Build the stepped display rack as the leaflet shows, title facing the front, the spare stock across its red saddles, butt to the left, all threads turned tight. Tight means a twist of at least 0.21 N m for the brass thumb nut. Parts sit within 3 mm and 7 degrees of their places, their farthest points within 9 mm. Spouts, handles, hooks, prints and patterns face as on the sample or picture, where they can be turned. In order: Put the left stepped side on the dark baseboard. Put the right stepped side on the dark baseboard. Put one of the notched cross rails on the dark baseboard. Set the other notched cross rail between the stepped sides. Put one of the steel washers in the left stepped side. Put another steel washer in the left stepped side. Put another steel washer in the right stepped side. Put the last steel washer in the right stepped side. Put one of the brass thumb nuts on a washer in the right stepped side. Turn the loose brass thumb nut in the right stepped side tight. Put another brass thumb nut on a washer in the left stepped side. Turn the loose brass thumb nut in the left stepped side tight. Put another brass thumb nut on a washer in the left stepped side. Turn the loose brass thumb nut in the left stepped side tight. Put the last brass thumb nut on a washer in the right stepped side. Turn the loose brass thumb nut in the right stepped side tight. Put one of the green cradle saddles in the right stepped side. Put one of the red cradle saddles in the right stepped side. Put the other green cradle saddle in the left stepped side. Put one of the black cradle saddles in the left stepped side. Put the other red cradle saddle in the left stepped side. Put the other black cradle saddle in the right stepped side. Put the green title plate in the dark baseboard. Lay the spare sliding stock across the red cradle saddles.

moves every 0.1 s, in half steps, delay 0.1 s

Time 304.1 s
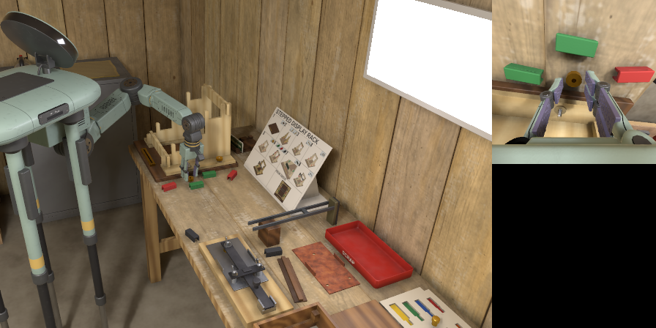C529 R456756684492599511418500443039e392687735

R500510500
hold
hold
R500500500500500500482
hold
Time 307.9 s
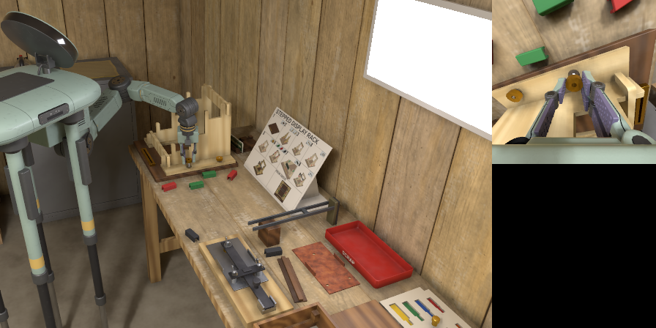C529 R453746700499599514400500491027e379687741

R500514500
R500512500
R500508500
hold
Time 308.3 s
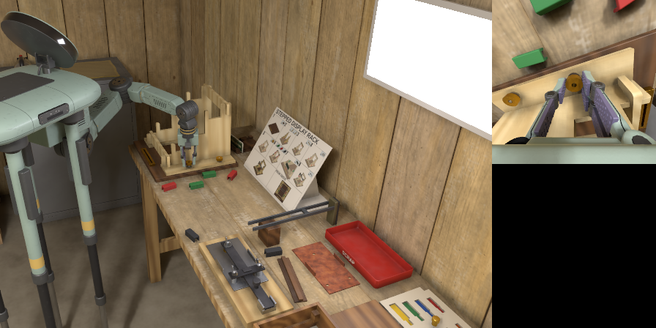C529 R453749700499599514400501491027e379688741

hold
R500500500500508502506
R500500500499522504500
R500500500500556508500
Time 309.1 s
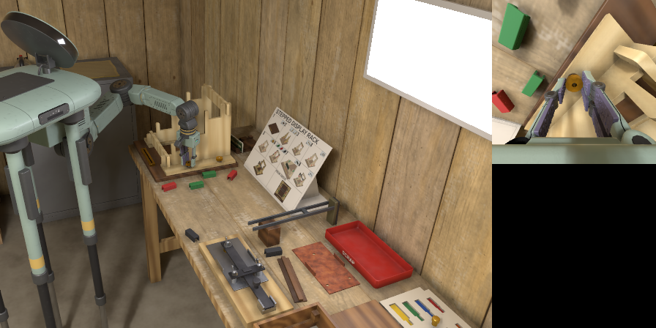C529 R454749700499599513419492557028e379691742

R498500500501610516500
R498500502501608516500
R498500502501608516500
R498498502501592515500e506516501
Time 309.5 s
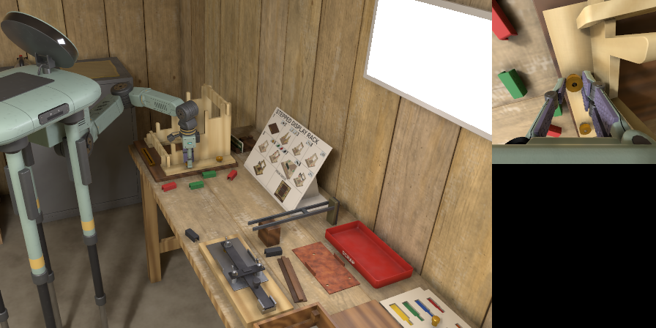C529 R454749699500599513489487598028e380695743

R498500502502568511510
R497498503501530504507
R497498503500492500500
R500500500501446494500e498482498
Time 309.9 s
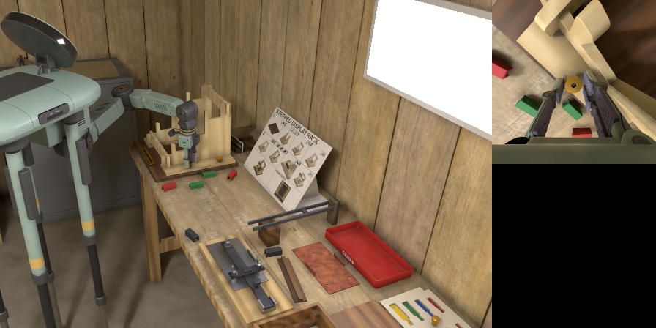C529 R453749700499599514526487596035e380697743

R502502498503410488500e496452491
R500500500501394486500
R500498500501390484500
R500500500501388484500
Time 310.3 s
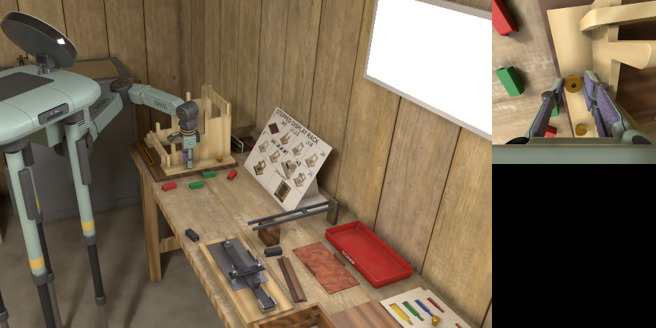C529 R453749700499599514461487591035e379690742

R500500500501392484500e496490499
R500500500499390484500
R500500500499390484500
R500500502501390486500
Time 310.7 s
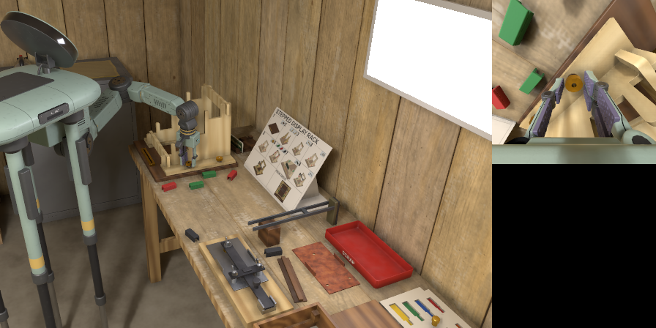C529 R453749700499599514406495533035e379687741

R500500500501390486500
R500498500501390484500e497484495
R500500500501390484500
R500500500501390484500e498494500
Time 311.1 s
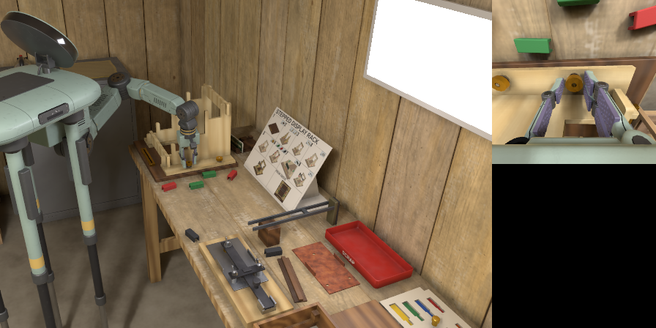C529 R453749700499599514412506453035e378683740

R500500500501392484500e500504502
R500500500501390484500e501518506
R500500502501394486500
R500500500501406488500
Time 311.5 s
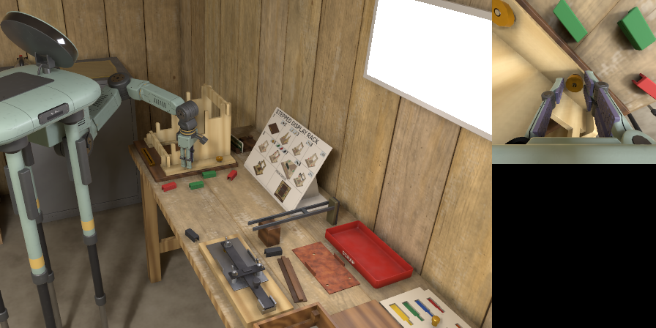C529 R453749700499599514475514404035e378683740

R500500498500430490490
R500500500
R500500500500508500500
R500500500500556508500e503518507
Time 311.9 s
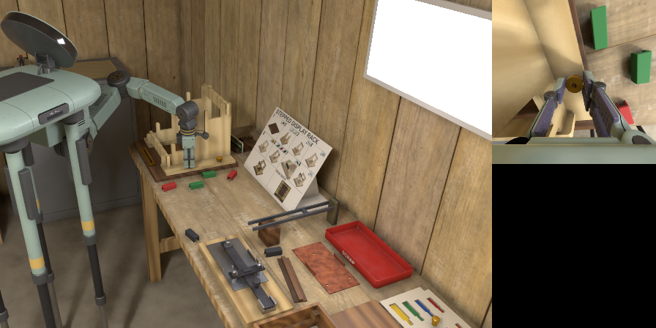C529 R453749700499599514514514402029e378681739

R500500500499592514500
R500500502499608516495
R500500502499610516500
R500500502499608514500
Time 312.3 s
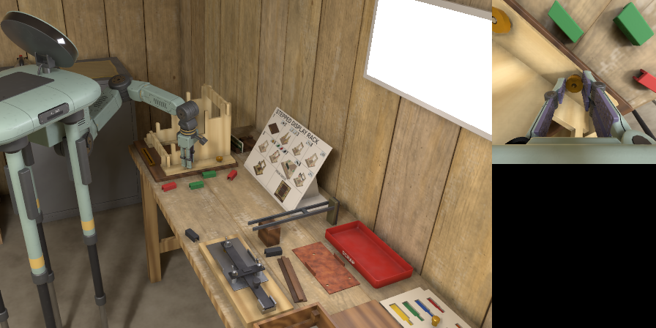C529 R453749700499599514450511414028e379686741

R500500502499612516500
R498498502501612516500
R498498502501610516500
R498498502501612516500
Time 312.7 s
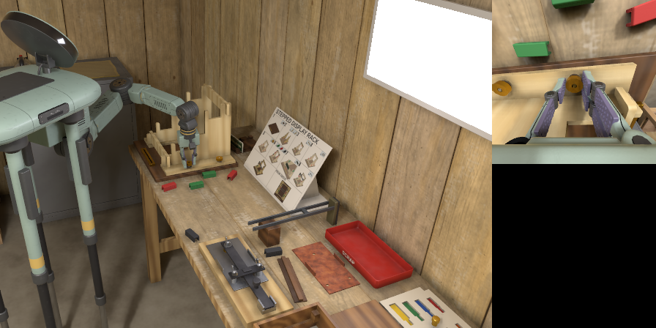C529 R454749699499599514402502479028e379690742

R498498502501610516500
R500498502501608516500
R500498502500610518500e508520502
R499498504501610516500
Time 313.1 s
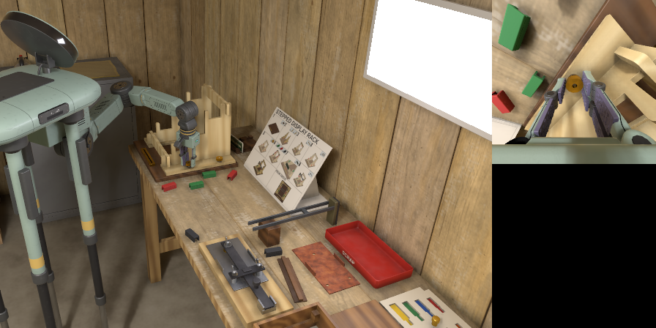C529 R453749699500599513419492558028e379693742

R497498503501608516500e498486498
R499498504501610516500e499478496
R499498504503608517500
R499500504501594513500
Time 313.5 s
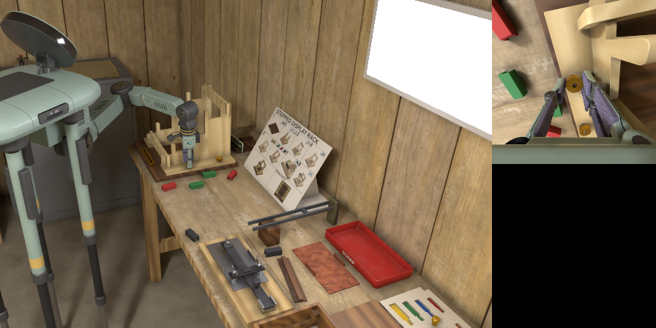C529 R453749699499599513488487598028e379694743

R499498504502570509500
R499498504503538505500
R499498504502512502500
hold
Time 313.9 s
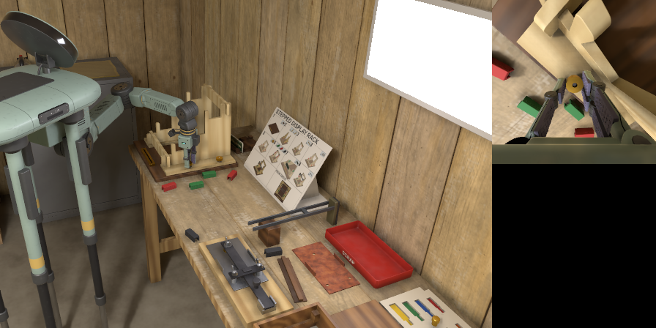C529 R453749699499599513531488594028e380695743

hold
R499498504502492498510
R499498504503478497507
R501498504502442492500
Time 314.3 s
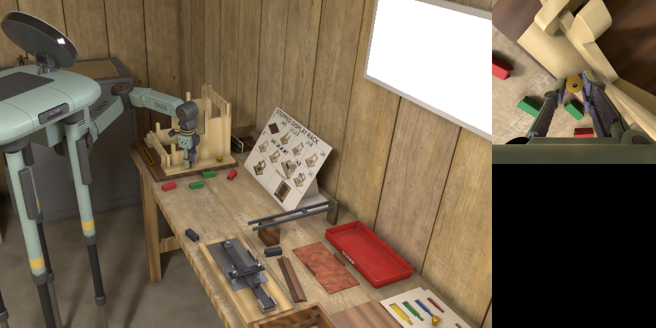C529 R453749699499599513527487595030e380695743

R502500500501408488500
R500500498501392486500
R500500500501390486500
R500500500501392486500
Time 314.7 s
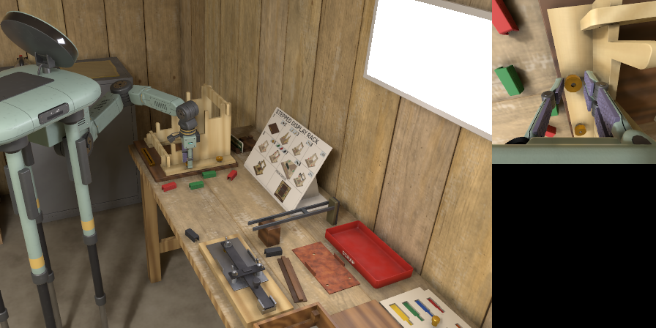C529 R453749700499599514461487591035e379692742

R500500500501390484500
R500500500501390484500
R500500500501390484500
R500500500501388484500
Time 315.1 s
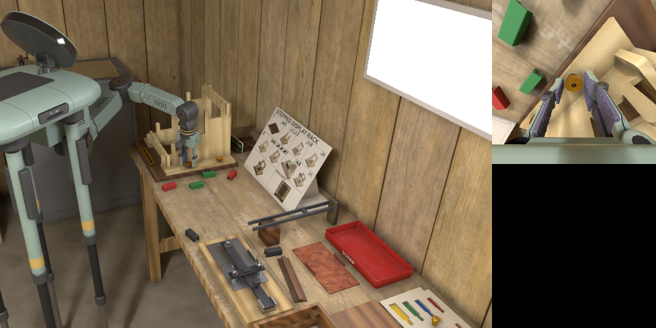C529 R453749700499599514406494533035e379688741

R500500500501390484500
R500500500499390484500
R500500500499390484500
R500500500501388486500e500504502
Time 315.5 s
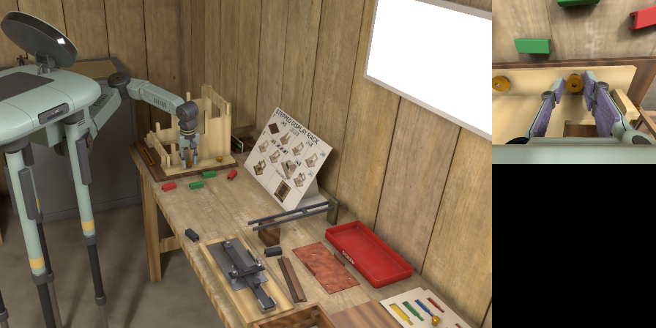C529 R453749700499599514412506454035e378683740

R500498500501388486500e503516505
R500500500501390484500
R500500500501394484500
R500500500501408488500e501512504
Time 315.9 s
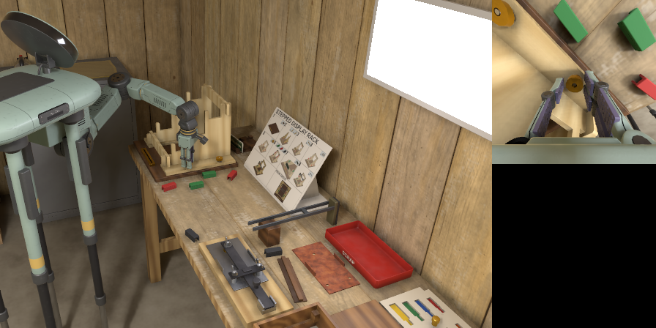C529 R453749700499599514474513404035e378683740

R500500500500430490489
Re501512504
R498500500500506500500
R500500500500554508500
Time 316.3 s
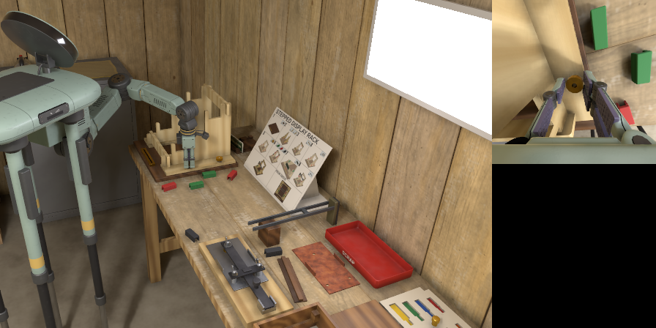C529 R453749699499599514514514402029e378684740

R500500502499592514500
R500500502499608516500
R500500502501612516495
R500500502501610515500
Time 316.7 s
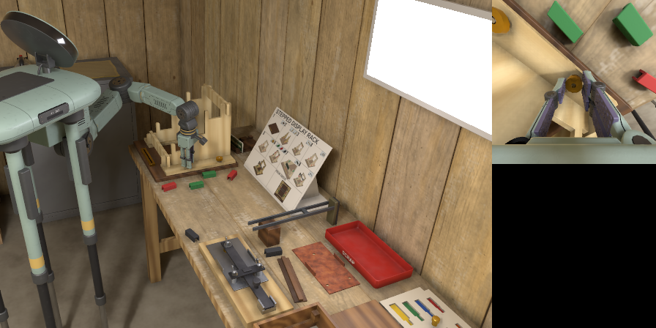C529 R453749699499599513450511414028e379688741

R500500502501612516500
R500500502499610516500
R500500502499612516500e503524505
R500500502499608514500
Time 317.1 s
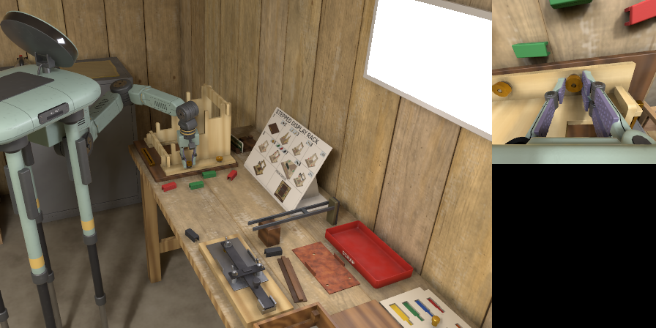C529 R453749699499599514402502479028e379691742

R500500502501610516500
R500500502501610516500
R500500502501612516500e501486496
R500502502501612516500
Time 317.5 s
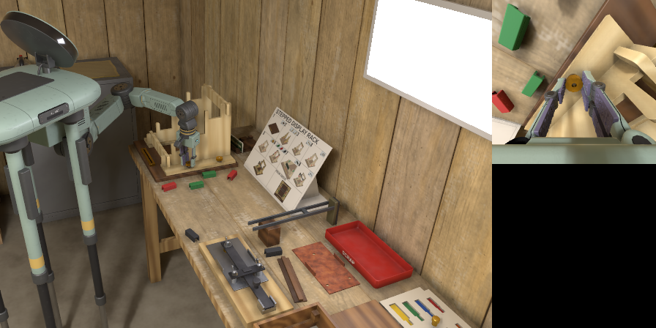C529 R453749699500599513419492558028e380695743

R500502502501608516500
R500502502501610516500
R500502502501606516500
R500502502501590513500
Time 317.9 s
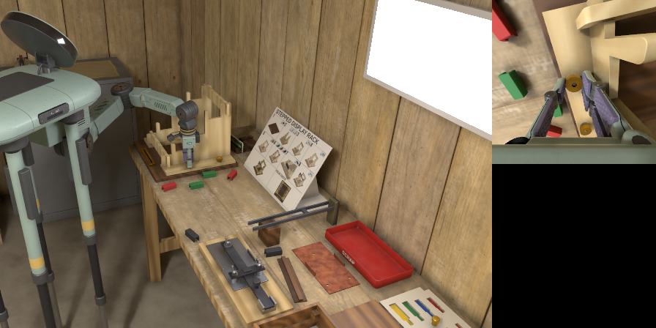C529 R453749699500599513488487598028e380695743

R500502502502568511510
R500500502503532505507
R500500502502494500500
R498500500499446494500
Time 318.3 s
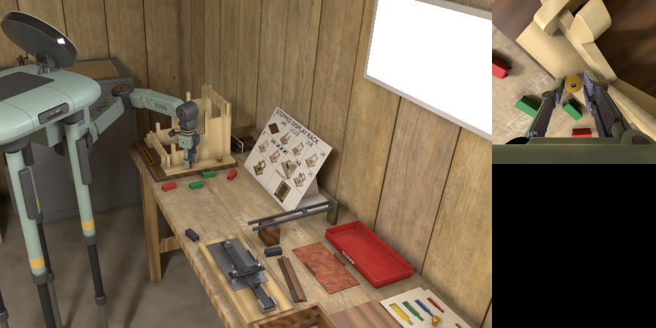C529 R453749700499599514527487595035e380696743

R500500500501410488500
R500500500501394484500
R500500500501390484500
R500500500501388484500
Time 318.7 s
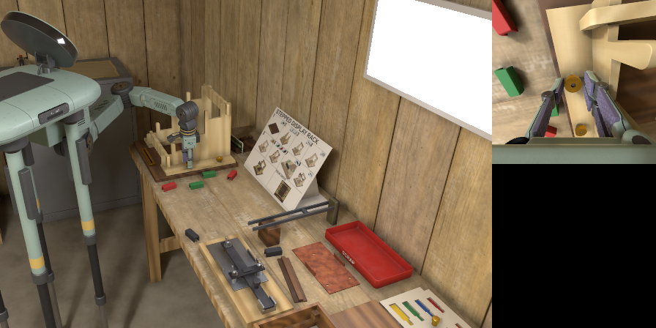C529 R453749700499599514461487591035e380694743

R500500500501390486500
R500500498499390485500
R500500500501390484500
R500500502501390484500
